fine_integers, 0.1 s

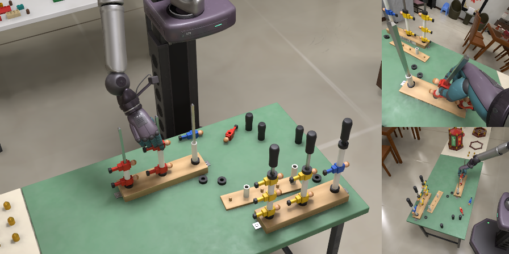R 510 -299 169, 1 31 -95, 100 -2 0, 9, tips 16 31 124, 15 65 125, 7 45 63, -10 43 56, -22 41 51. Base. Camera 1781 -709 1464, -68 28 -68, 41 91 -4
50979,-29926,16921,-20725,-20298,-3315,854,1563,3132,12422,1510,6479,12531,675,4493,6281,-987,4302,5578,-2167,4144,5116,0,0,0

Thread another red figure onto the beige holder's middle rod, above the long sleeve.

51014,-29911,16620,-20750,-20297,-3304,1407,1663,2632,12422,1610,6879,12531,672,4446,6352,-999,4329,5554,-2096,4062,5183,12,-13,0
